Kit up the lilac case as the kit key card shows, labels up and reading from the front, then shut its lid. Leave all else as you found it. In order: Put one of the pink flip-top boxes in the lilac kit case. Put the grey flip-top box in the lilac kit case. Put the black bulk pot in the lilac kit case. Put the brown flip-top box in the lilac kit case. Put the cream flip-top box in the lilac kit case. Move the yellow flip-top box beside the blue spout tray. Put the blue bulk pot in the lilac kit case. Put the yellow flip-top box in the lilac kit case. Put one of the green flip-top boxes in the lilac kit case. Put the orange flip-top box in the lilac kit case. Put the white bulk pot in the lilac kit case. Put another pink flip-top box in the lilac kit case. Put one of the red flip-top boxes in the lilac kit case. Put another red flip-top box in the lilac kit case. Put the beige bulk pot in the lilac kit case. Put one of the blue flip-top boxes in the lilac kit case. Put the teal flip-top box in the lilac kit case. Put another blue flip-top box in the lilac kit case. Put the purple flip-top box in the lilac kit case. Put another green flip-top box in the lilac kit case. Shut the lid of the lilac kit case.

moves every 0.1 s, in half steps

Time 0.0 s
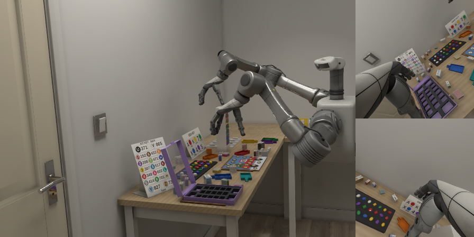C509 R541568794500600500413500549104t509490633i525612635m507613635r489613631e632539832 L548582660500600500587500451104t509510633i525388635m507387635r489387631e612588593

R504498501 L503498501
R503494501 L504494501
R503486501e497490497 L504486501e500488500
R504474501e497478497 L503474501e500474500
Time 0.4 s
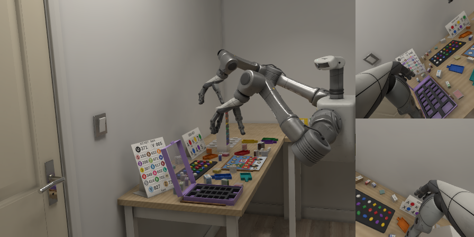C509 R541566794500600500413500549104t509490633i525612635m507613635r489613631e632538831 L548581660500600500587500451104t509510633i525388635m507387635r489387631e612587593

R504462501e497466497 L503462501e500462500
R504452501e496460495 L504452501e498456501
R504444501e498454492 L504442501e496448501
R503452501e498458494 L503450501e498454501
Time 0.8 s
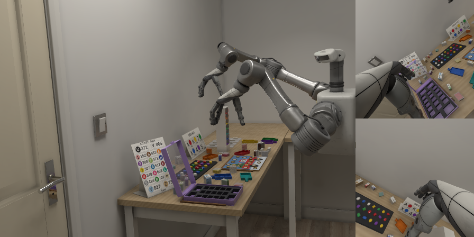C509 R541555794500600500413500549104t509490633i525612635m507613635r489613631e632529831 L548570660500600500587500451104t509510633i525388635m507387635r489387631e611578593

R503458501e497462497 L503458501e500458500
R503458501e497462497 L503456501e500458500
R504458501e497460497 L504456499e500458500
R504458501e497460497 L504456501e500458500
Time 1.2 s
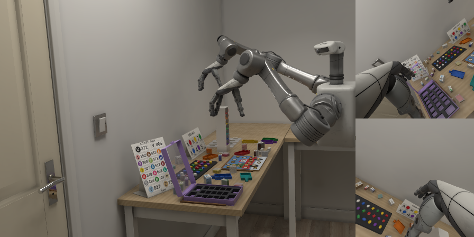C509 R541547794500600500413500549104t509490633i525612635m507613635r489613631e632520831 L548562659500600500587500451104t509510633i525388635m507387635r489387631e611569593

R504456501e497460497 L504456501e500458500
R504456501e496460495 L503456501e500456500
R504460501e497464497 L503460501e500460500
R503460501e497464497 L503460501e500460500
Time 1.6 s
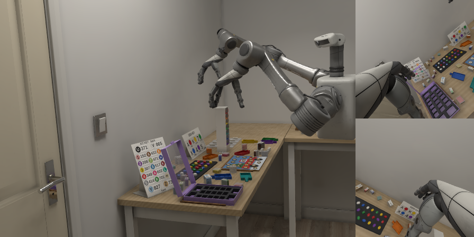C509 R541538794500600500413500549104t509490633i525612635m507613635r489613631e632512831 L548553660500600500587500451104t509510633i525388635m507387635r489387631e611560593

R503460501e495464497 L504460501e500460500
R504456501e497460497 L504454501e500456500
R504454501e496458495 L504454501e498456501
R504456501e496460495 L504456501e498456501
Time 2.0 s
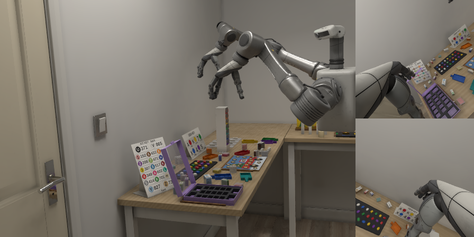C509 R541530794500600500413500549104t509490633i525612635m507613635r489613631e632503831 L548545660500600500587500451104t509510633i525388635m507387635r489387631e611551593

R504460501e497462497 L503460501e500460500
R503468501e496468499 L503468501e502466499
R503480501e496478499 L504478501e504476499
L504490501
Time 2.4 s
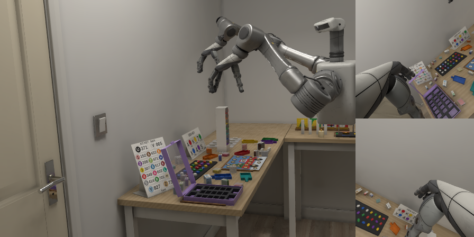C509 R541524794500600500413500549104t509490633i525612635m507613635r489613631e632495831 L548538660500600500587500451104t509510633i525388635m507387635r489387631e612544593

hold
hold
hold
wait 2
R506498498498500501500
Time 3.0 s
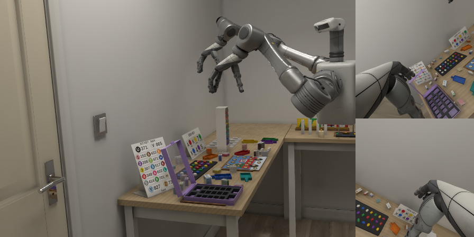C509 R541524794500600500413500549104t509490633i525612635m507613635r489613631e632495832 L548538660500600500587500451104t509510633i525388635m507387635r489387631e612544593

R505502490492500501500
R505508482485500501500
R506514473477502499500e496516506
R510518465468502500500e495518510
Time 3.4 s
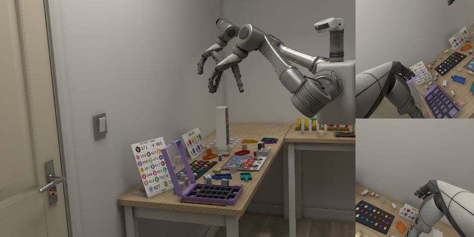C509 R541526789500599490413505549104t509490633i525612635m507613635r489613631e632497833 L548538660500600500587500451104t509510633i525388635m507387635r489387631e612544593

R513518456461504498500e496526514
R517516448454506496500e494534515
R521512441447508492500e495540518
R523506436438510491500e497544522
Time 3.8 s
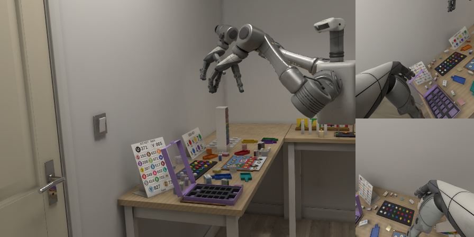C509 R544529777502591459416524548104t509490633i525612635m507613635r489613631e631504837 L548538660500600500587500451104t509510633i525388635m507387635r489387631e612544593

R526496432430512487500e497548524
R531486435424516481500e501554527
R533472441418520474500e501560527
R534458449413522465500e503568528
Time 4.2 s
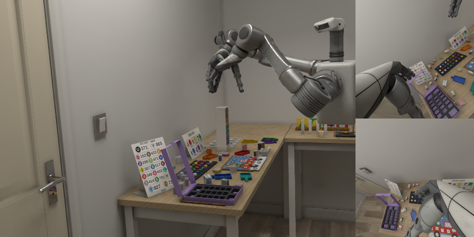C509 R549525761504556417426557536104t509490633i525612635m507613635r489613631e632514843 L548538660500600500587500451104t509510633i525388635m507387635r489387631e612544593

R532442464406524457500e508570531
R530430482403524448500e513570532
R525424505400524438500e514578531
R516420529397522429500e519584532
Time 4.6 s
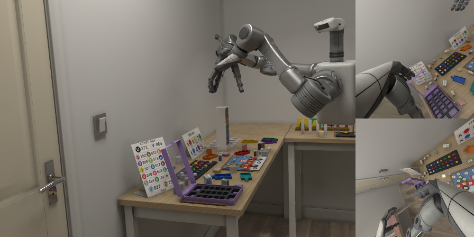C509 R554509755494490401458591493104t509490633i525612635m507613635r489613631e635528850 L548538660500600500587500451104t509510633i525388635m507387635r489387631e612544593

R509422552399518422500e519582527
R503430566404510420500e520572523
R502442571412502426500e522556522
R501454567424494435500e523542520
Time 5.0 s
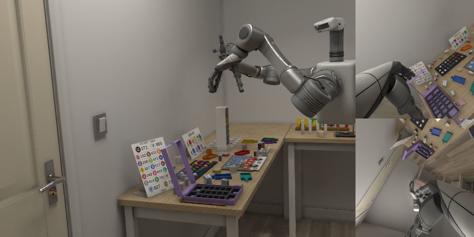C509 R553492769464440428506575434104t509490633i525612635m507613635r489613631e641541856 L548538660500600500587500451104t509510633i525388635m507387635r489387631e612544593

R498464564433488442500e518528515
R488470565438488445500e520518515
R475474578438494445500e525516517
R465478598436502447500e528514520
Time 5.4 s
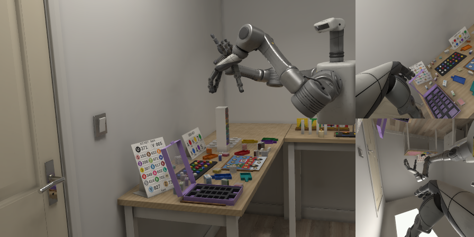C509 R549485784440433456534528410104t509490633i525612635m506613635r489613631e646545860 L548538660500600500587500451104t509510633i525388635m507387635r489387631e612544593

R456484622436510447500e535514524
R451498638438516445500e536512526
R453518640441516442500e540512527
R460542627444512438500e540512525
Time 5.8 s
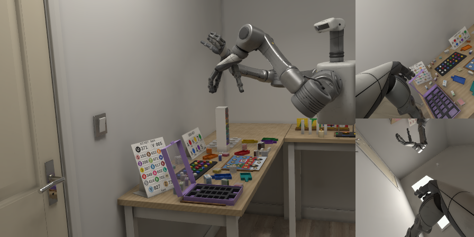C509 R537486813413452489527473408104t509490633i525612635m507613635r489613631e654546866 L548538660500600500587500451104t509510633i525388635m507387635r489387631e612544593

R471562611448508437500e542512524
R483578590452502436500e544510524
R497590568455498435500e545508523
R512602555459494432500e548510524
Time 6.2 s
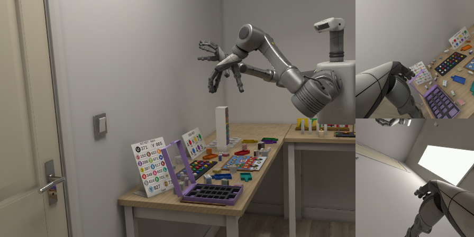C509 R532501832401489501506438422104t509490633i525612635m507613635r489613631e664548872 L548538660500600500587500451104t509510633i525388635m507387635r489387631e612544593

R538614551466490427500e561510524
R562618560478492427500e570510528
R582608570493494433500e576510526
R597594571503496440500e572512521
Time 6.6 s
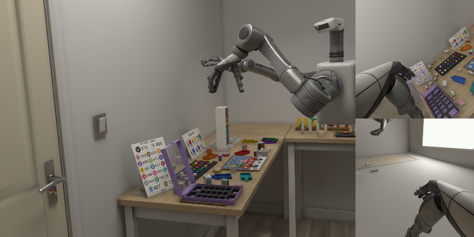C509 R541528843408539493474427436104t509490633i525612635m507613635r489613631e679550877 L548538660500600500587500451104t509510633i525388635m507387635r489387631e612544593

R605586569507496443500e566510516
R611578562510494446500e563506513
R617568554508492449500e564502510
R621558547507492451500e559498508
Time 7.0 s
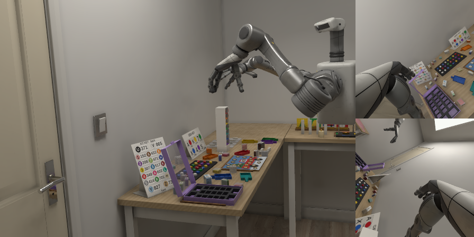C509 R568550858434575492449448431104t509490633i525612635m507613635r489613631e694552880 L549538660500600500587500451104t509510633i525388635m507387635r489387631e612544593

R621550542508490453500e554498505
R619542537509490457500e546494504
R616532532510490459500e543490503
R611526529508490461500e540488501
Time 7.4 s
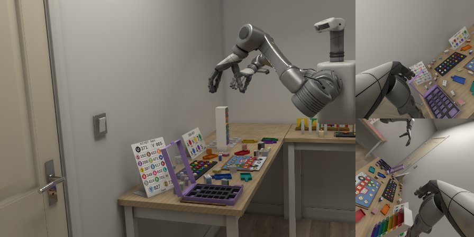C509 R591559865458590493441467426104t509490633i525612635m507613635r489613631e707551881 L549538660500600500587500451104t509510633i525388635m507387635r489387631e612544593

R605520525507490464500e532492500
R595514521506492468500e527494499
R586508518506492473500e523494499
R575504516506492475500e521490499
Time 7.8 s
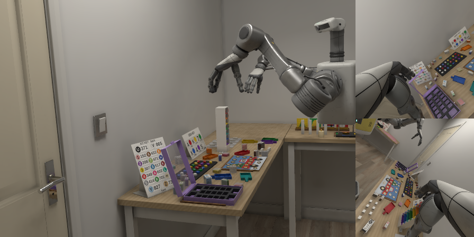C509 R616564870483599496441487420104t509490633i525612635m507613635r489613631e716549881 L549538660500600500587500451104t509510633i525388635m507387635r489387631e612544593

R566502514506494479500e515490499
R554500510505494482500e508496499
R541498510504496486500e508494499 L502498499
R530500507503498491500e506496500
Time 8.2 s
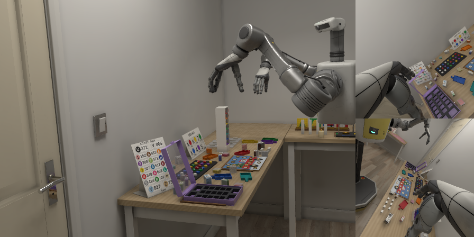C509 R629564873497600499444497417104t509490633i525612635m507613635r489613631e720548881 L549538660500600500587500451104t509510633i525388635m507387635r489387631e612544593

R518498505502498493500
hold
R502498499500500500500
hold
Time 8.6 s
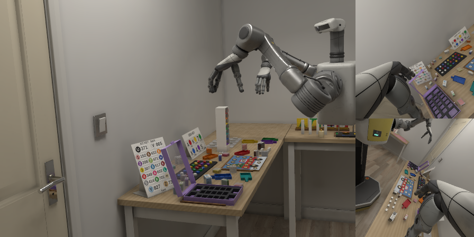C509 R631564873499600500445499417104t509490633i525612635m506613635r489613631e720547881 L548538660500600500587500451104t509510633i525388635m507387635r489387631e612544593

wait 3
R502498499
hold
R504498499
hold
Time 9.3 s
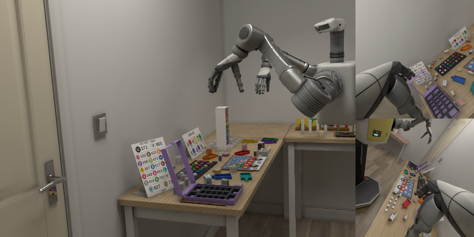C509 R631564873499600500445499417104t509490633i525612635m507613635r489613631e721547881 L548538660500600500587500451104t509510633i525388635m507387635r489387631e612544593

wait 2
R502498499i499500500m500497500
Ri497500500m499479497r499486501
Ri494500500m499449481r499458493
Ri493500500m500441454r500435465
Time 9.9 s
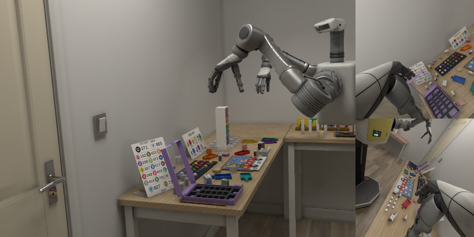C509 R631564873499600500445499417088t509490633i521612635m506575625r488584629e721547881 L549538660500600500587500451104t509510633i525388635m507387635r489387631e612544593

Rm501458451r501446446
Ri497500500m501484465r502473452
hold
Rm500500496r501499492
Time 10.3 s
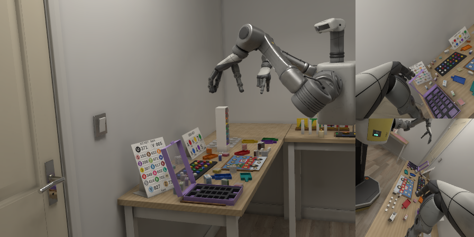C509 R631564873499600500445499417073t509490633i516612634m506547581r489543576e721547881 L549538660500600500587500451104t509510633i525388635m507387635r489387631e612544593

Rt501503501i500497501r500501495
R492516496500502500500t501506501i500493501
R480540492500504500500t502509501i500490501
R467564488500506500500t502510500i500489500
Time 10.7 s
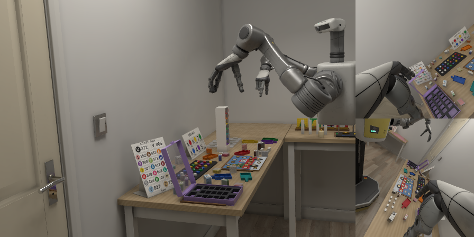C509 R628570872499600500443499418061t510498634i516603636m506547581r489544572e720549881 L549538660500600500587500451104t509510633i525388635m507387635r489387631e612544593

R455582485500508500500t502509500i500490500
R450592483500510500500t502509500i500490500
R447598480501510502500t502510500i500490500
R447600480501510502500t502510500i500489500
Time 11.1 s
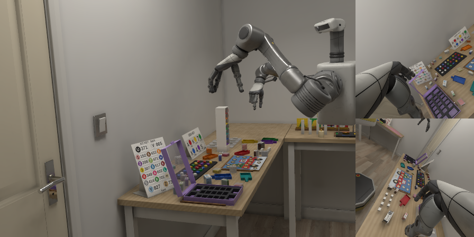C509 R616590868500600499437499422043t512509634i517590636m506547581r489544571e714561880 L548538660500600500587500451104t509510633i525388635m507387635r489387631e612544593

R448600481501508502500t502510500i500495500
R448600481503508501500t502508500i500495500
R448604481503508501500t501502500i500497500
R452602482501508502500t500501500
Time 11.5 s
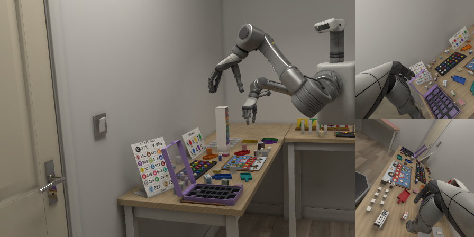C509 R606609865501600500433500425032t513518634i517584636m506547581r489544571e705574876 L548538660500600500587500451104t509510633i525388635m507387635r489387631e612544593

R455600485501508502500t500501500
R460590488t500498500
R467580490503504501500t500504499i500493499m500500499r500500499
R477564493501504502500t500501500i499499500r500499500
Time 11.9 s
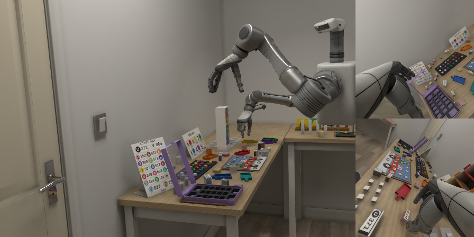C509 R597629862501600500430500428031t513517634i517582636m506547580r489544571e698584871 L548538660500600500587500451104t509510633i525388635m507387635r489387631e612544593

R484550497501504502500t500504500i500496500r500500499
R493530498t500500501i500503500r500500501
R499512498m500500501
Rt500499500
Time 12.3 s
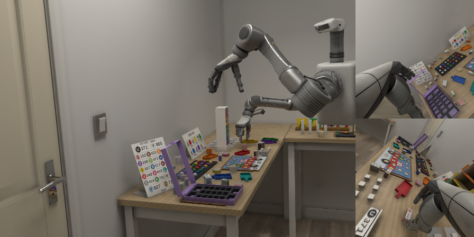C509 R595636862500600500429500429029t513519635i517582635m506547580r489543572e696588869 L548538660500600500587500451104t509510633i525388635m507387635r489387631e612544593

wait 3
R503498501
hold
R503498501
R503498501
hold
hold
R503510501
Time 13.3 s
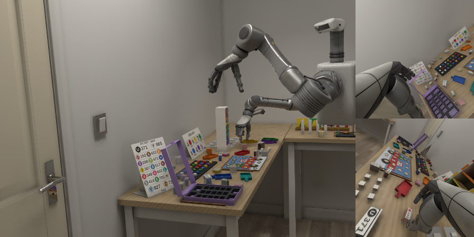C509 R595636862500600500429500429030t513519634i517582635m506547581r489543572e697588869 L548538660500600500587500451104t509510633i525388635m507387635r489387631e612544593

R501522502500502500500
R501528502
R502526499
R502520499
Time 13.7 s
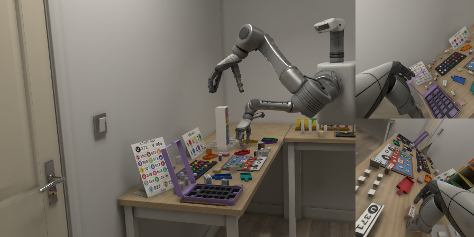C509 R595642862500600500429500430030t513519634i517582635m506547581r489543572e696590868 L548538660500600500587500451104t509510633i525388635m507387635r489387631e612544593

R502512499
R502504499
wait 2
Rt501504500i500497500
Rt501505500i500494500
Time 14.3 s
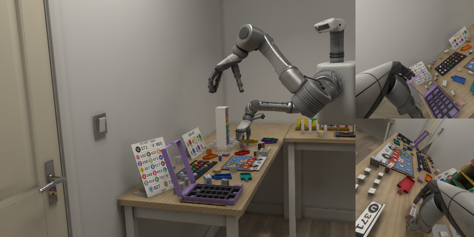C509 R595643862500600500429500430029t513519634i517582635m506547581r489543572e696591868 L548538660500600500587500451104t509510633i525388635m507387635r489387631e612544593

Rt501505500
Rt501504500i500496500
Rt501504500i500496500
Rt501504500i500496500
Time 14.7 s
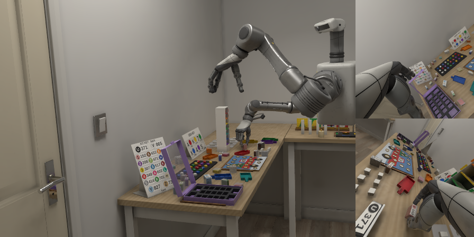C509 R595643862500600500429500430020t514525634i517576635m507547581r489543572e696591868 L548538660500600500587500451104t509510633i525388635m507387635r489387631e612544593

Rt500501500i500499500r500500499
Rt500505499i500495499m500500498r500500498
Rt501510498i501490498m500500496r500500497
Rt501512497i501488497r500500497
R503494501t500511497m500500497r500500497
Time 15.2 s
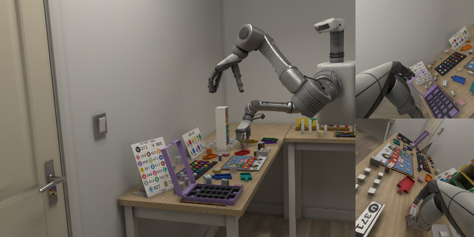C509 R595643862500600500429500430017t515527634i517574635m507547577r489544569e696591868 L548538660500600500587500451104t509510633i525388635m507387635r489387631e612544593

R502486499t501513497i501488497m500500497r500500497
R502476499t501512497m500500497r500500497
R502466499t500513497m500500497r500500497
R503468501t501513497m500500497r500501497
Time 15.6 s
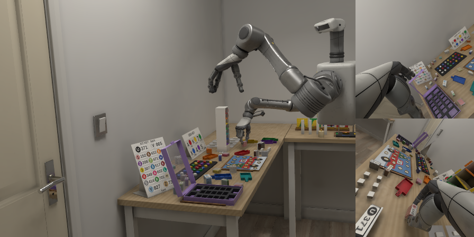C509 R595638862500600500429500430017t515528634i516574635m507547573r489544565e696589869 L548538660500600500587500451104t509510633i525388635m507387635r489387631e612544593

Rt501512497m500500497r500501497
Rt500512497m500500497r500501497
Rt500512497m500500497
R502498499t500512497m500501497r500501498
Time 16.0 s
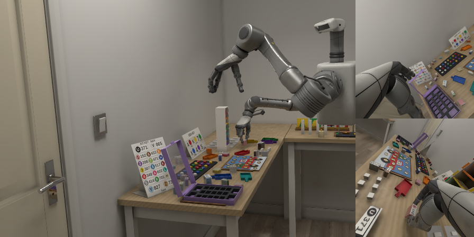C509 R595637862500600500429500430017t515528634i516574635m507547569r489545562e696588869 L548538660500600500587500451104t509510633i525388635m507387635r489387631e612544593

R503484497494500500500t500512497
R505458490484498501500t500512497r500502499
R504438480469498502500t500512497
R503434465454496500500t500512497
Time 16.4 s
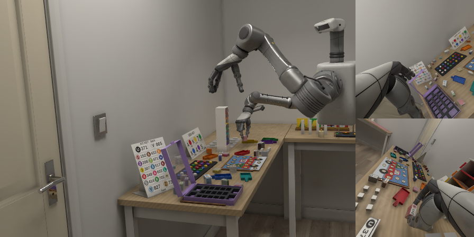C509 R595628858499599484429488430017t515527634i516574635m507548568r489547560e696587870 L548538660500600500587500451104t509510633i525388635m507387635r489387631e612544593

R502434449443494500500t500512497
R497432434439492499500t500512497
R493432420441492500500t500512497
R488436407449492500500t500512497
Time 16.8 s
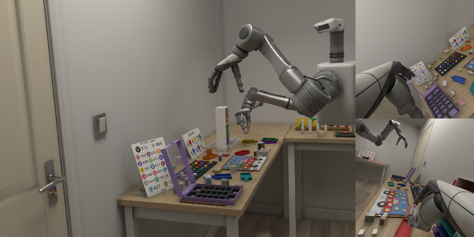C509 R594613842501584446433460437017t515527634i516574635m507548568r489547560e692589868 L548538660500600500587500451104t509510633i525388635m507387635r489387631e612544593

R485440397462492500500t500512497
R479442391475492500500t500512497e470514480
R476446390490492501500t500512497
R475450386501494504500t500512497
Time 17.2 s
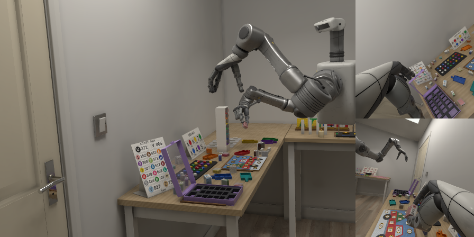C509 R589601818505576435437452439017t515527634i516574635m507548568r489547560e686592864 L548538660500600500587500451104t509510633i525388635m507387635r489387631e612544593

R474458382512494504500t500512497
R471460381523494505500t500512497
R469468380534494508500t500512497
R466476377544494511500t500512497
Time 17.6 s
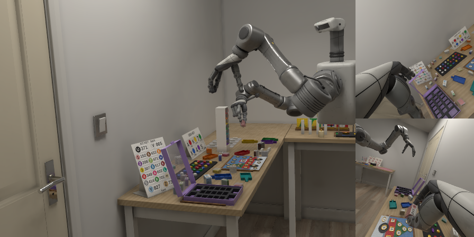C509 R582595793505587451442463428017t515527634i516574635m507548568r489547560e674589862 L548538660500600500587500451104t509510633i525388635m507387635r489387631e612544593

R466486377551496513500t499512497
R468500378556496515500t499512497
R471518387557496515500t499512497
R474536401556498515500t499512497
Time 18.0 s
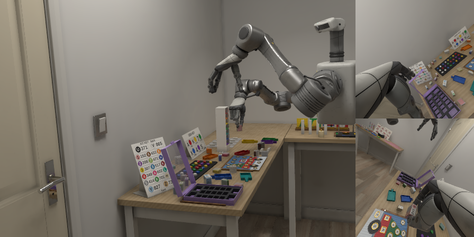C509 R574597770498599490447490416017t515527634i516574635m507548568r489547560e652579854 L548538659500600500587500451104t509510633i525388635m507387635r489387631e612544593

R481548422547498516500t499512497i502488497
R488554445536498513500t499512497
R494544470524500509500t499512497
R499520490t499512497
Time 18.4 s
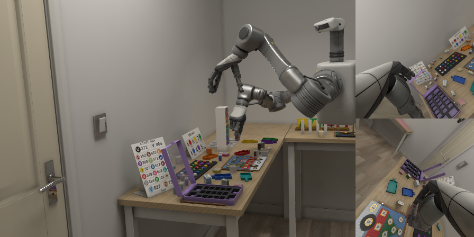C509 R571607761491599512448506415017t515527634i517574635m507548568r489547560e640578843 L548538659500600500587500451104t509510633i525388635m507387635r489387631e612544593

R502504499t499512497
Rt499512497
Rt499512497
Rt499512497 B500502500
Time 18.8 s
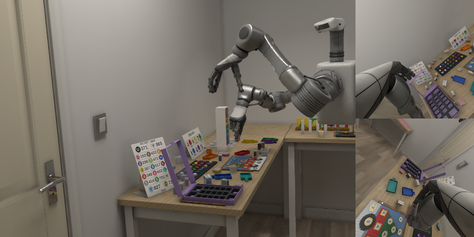C509 R571607761491599513447506415017t515527634i517574635m507548568r489547560e640579843 L548538660500600500587500451104t509510633i525388635m507387635r489387631e612544593

Rt499512497 B501507501
Rt499512497 B501515503
Rt499512497 B502523505
Rt499512497 B503531506
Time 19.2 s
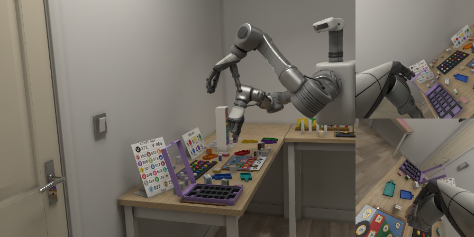C509 R567607754490599513448506415017t515527634i517574635m507548568r489547560e635579837 L545538652500600500588500452104t509510633i525388635m507387635r489387631e610544587

R501498496t498512497 B503538508
Rt498512497 B504545509
Rt498512497 B504550510
Rt498512497 B504554511
